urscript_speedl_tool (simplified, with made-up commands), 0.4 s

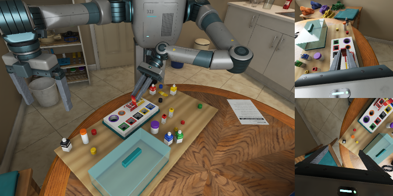R -306 369 436, 0 100 0, 98 0 -19, 128. L -40 508 666, -50 64 -58, -76 1 65, 21. Camera 1382, 2 61 79, 100 -3 0

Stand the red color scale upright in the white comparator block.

right: speedl(in_tool([0.000, 0.000, 0.000, 0.00, 0.00, 0.00]), a=5)
right: rq_move(0)
left: speedl(in_tool([-0.004, 0.014, 0.013, -0.01, 0.09, 0.00]), a=5)
left: rq_move(232)
